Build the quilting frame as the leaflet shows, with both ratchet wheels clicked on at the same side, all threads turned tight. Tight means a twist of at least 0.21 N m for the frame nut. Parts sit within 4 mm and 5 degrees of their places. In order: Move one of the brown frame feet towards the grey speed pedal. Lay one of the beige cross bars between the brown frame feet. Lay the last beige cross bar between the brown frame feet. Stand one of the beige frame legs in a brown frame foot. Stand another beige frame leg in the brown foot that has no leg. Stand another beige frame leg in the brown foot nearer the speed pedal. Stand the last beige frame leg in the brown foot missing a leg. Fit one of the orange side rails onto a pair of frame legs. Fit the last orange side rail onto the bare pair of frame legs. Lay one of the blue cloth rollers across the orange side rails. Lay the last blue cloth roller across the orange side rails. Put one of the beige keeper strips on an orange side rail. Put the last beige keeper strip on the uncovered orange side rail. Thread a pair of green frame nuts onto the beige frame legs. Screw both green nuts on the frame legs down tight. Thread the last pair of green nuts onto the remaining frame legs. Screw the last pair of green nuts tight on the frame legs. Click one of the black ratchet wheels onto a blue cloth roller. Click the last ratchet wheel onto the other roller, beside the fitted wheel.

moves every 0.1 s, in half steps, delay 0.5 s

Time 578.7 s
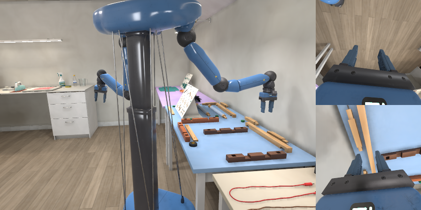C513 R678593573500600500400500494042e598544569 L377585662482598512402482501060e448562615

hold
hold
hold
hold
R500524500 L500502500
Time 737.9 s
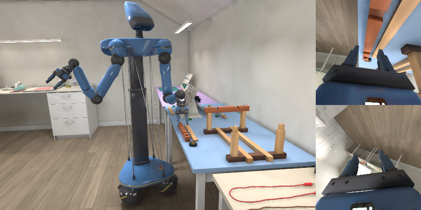C513 R306541610436565458575564484061e373575653 L543620600503588452600500506055e521588703

hold
hold
L499498501500500500460
L499498501500500500460
L501500501500500500460
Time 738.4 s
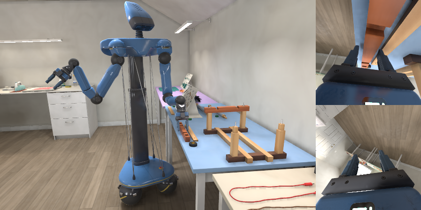C513 R306541610436565458575564484061e373575653 L543630600503588452600500506055e521589705

hold
L500500500
hold
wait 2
L500498500500500500461
hold
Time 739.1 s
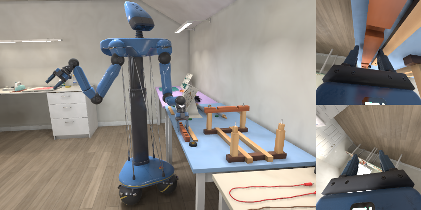C513 R306541610436565458575564484061e373575653 L543631600503588452600500506055e520589705

hold
hold
hold
hold
hold
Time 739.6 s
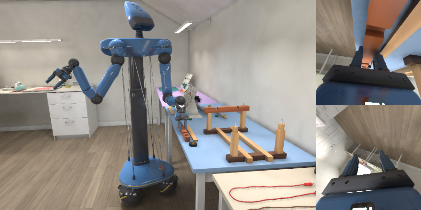C513 R306541610436565458575564484061e373575653 L543631600503588452600500506032e520589705

L500482500
L500464500
L500446500
L499432499499498501500
L493428493499488499500
L483434486500478497500
L470436480500472494500
L464434474500470494500
L458434475498468496500
